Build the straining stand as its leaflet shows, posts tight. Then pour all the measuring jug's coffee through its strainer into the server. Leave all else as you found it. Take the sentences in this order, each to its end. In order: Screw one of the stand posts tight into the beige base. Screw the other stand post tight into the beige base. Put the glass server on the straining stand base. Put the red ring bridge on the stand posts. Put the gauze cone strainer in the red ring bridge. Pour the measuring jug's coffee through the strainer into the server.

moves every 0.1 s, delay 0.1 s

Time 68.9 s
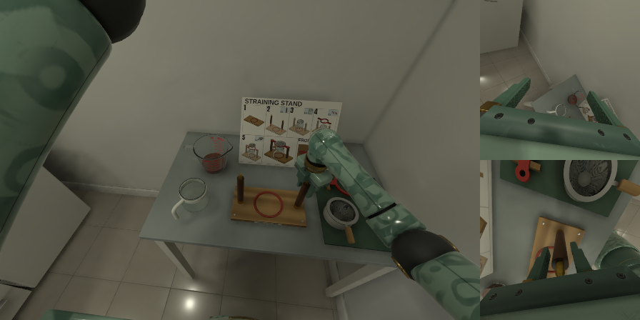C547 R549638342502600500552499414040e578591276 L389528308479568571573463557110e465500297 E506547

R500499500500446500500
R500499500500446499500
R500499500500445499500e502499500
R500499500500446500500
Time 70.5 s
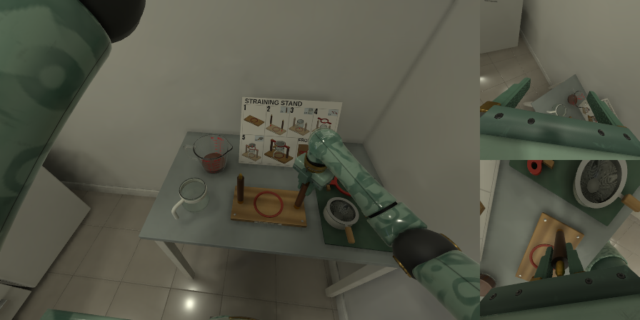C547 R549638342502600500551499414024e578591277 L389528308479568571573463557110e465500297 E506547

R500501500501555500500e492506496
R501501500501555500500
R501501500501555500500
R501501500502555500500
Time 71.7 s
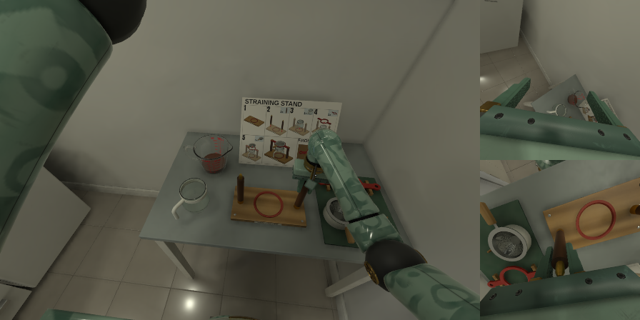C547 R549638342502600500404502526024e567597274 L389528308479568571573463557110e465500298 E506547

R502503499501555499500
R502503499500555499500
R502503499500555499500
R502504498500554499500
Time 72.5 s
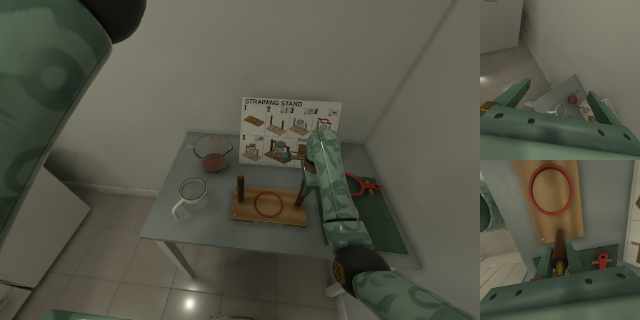C547 R549637343502600500507500600024e552599272 L389528308479568571573463557110e465500297 E506547

R502504498500502500500
hold
hold
R501500500500500500500
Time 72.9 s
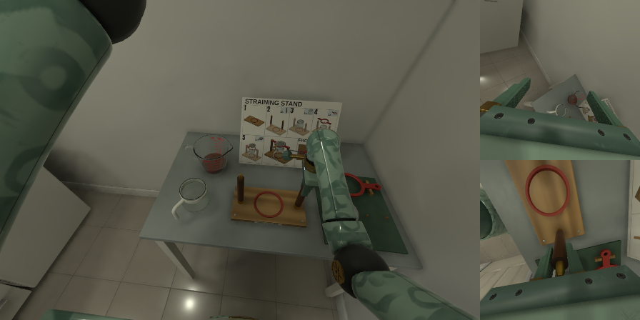C547 R549637343502600500515499599024e551599272 L389528308479568571573463557110e465500297 E506547

hold
hold
hold
R500500500500500500500
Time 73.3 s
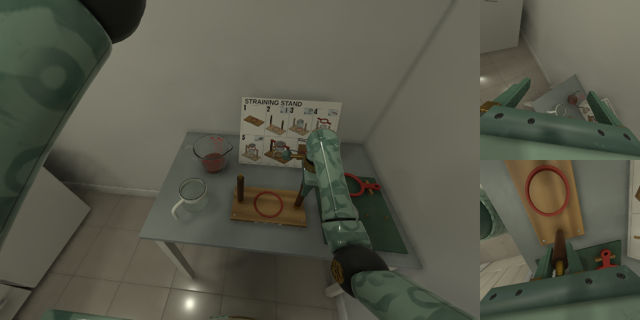C547 R549637343502600500515500599024e551599272 L389528308479568571573463557110e465500297 E506547

hold
hold
hold
R500500500500497500516
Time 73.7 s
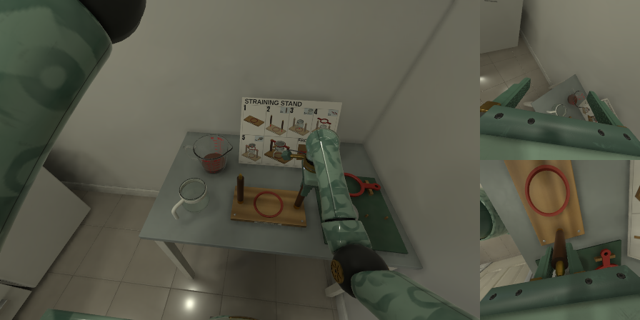C547 R549637343502600500515500599024e551599272 L389528308479568571573463557110e465500297 E506547

R501501499500484500500
R502503498500470500500
R501502498500458500500
R500500499500450500500e522499501
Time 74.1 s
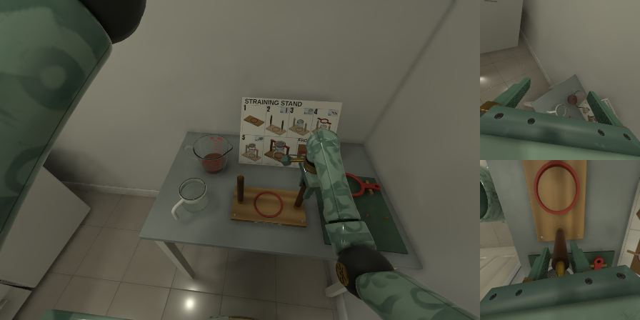C547 R549638342502600500486500599040e553599272 L389528308479568571573463557110e465500297 E506547

R500499500500446500500
R500499500499444500500
R500499501499446500500
R500499501500445500500
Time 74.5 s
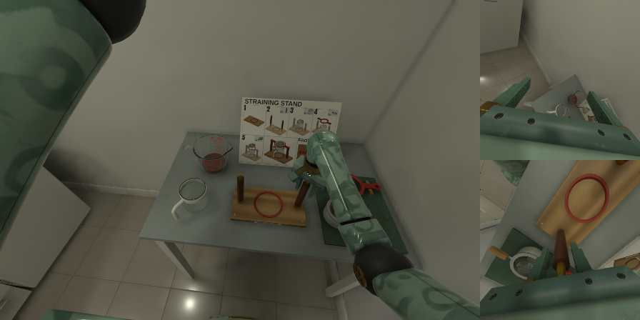C547 R549638342503600500421502561040e562599272 L389528308479568571573463557110e465500297 E506547

R500499500500445501500
R500498500499445501500
R500499500499445500500
R500499500500445500500
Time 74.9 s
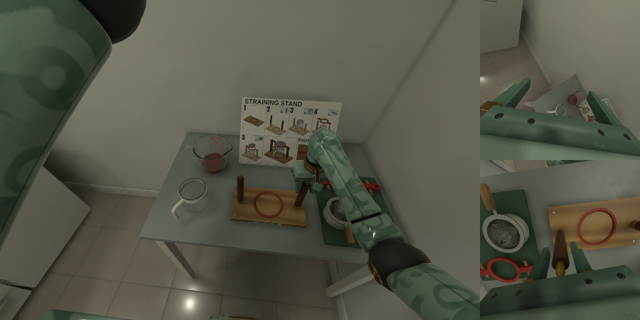C547 R549638342502600500401502487040e568597274 L389528308479568571573463557110e465500297 E506547

R499499500500445500500
R500499500500445500500
R500499500500445500500
R500499500500445500500
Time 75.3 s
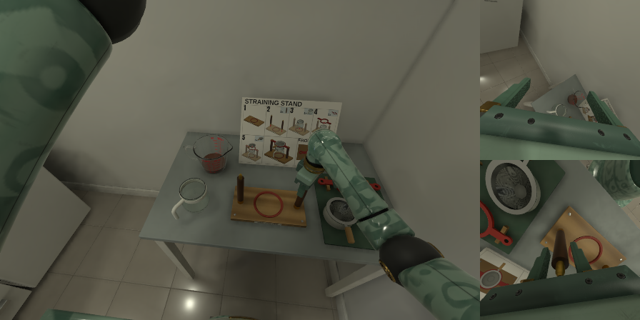C547 R549638342502600500440501420040e573594275 L389528308479568571573463557110e465500297 E506547

R499499500500445500500
R500499499499445500500
R500499500500444500500
R500499500500445500500
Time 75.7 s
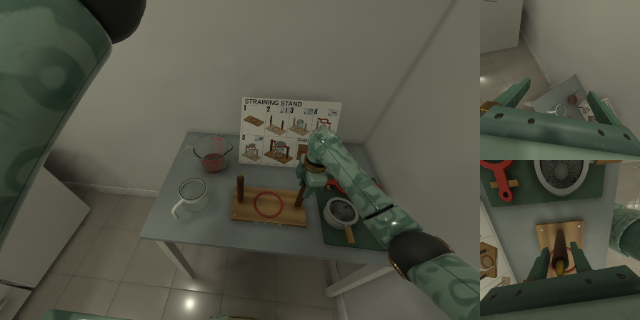C547 R549638342501600500514500401040e577592276 L389528308479568571573463557110e465500297 E506547

R500499500500444499500
R500499500500445500500
R500499500500445500500
R500499500500445500500e502499501
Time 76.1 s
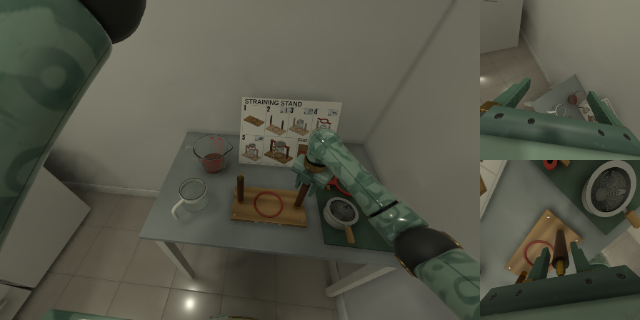C547 R549638342502600500575499434040e579590277 L389528308479568571573463557110e465500297 E506547

R499500499500445500500
R499500499500446500500
R500499500500453500500
R500499500500464500460
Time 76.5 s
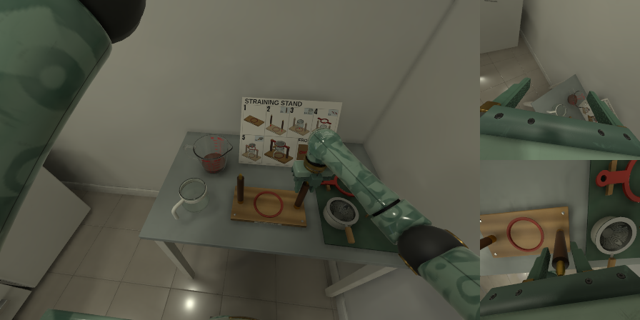C547 R549638342502600500599498514040e580589277 L389528308479568570573463557110e465500297 E506547

R500500500500492500500
R500500500500520500500
R500500500500542500500
R500500500500552500500e495504498
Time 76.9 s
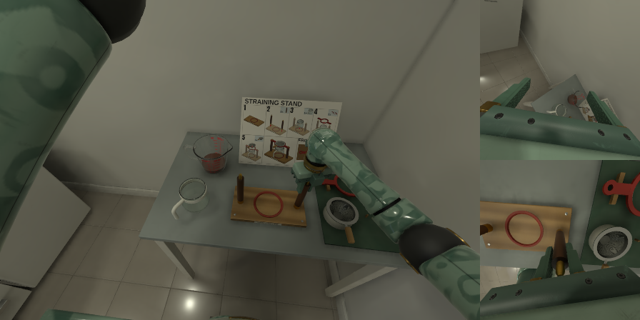C547 R549638342502600500599498515024e581588278 L389528308479568571573463557110e465500297 E506547

R500500500500556500500
R500500499501556500500
R499500500501556500500
R499500500501556500500
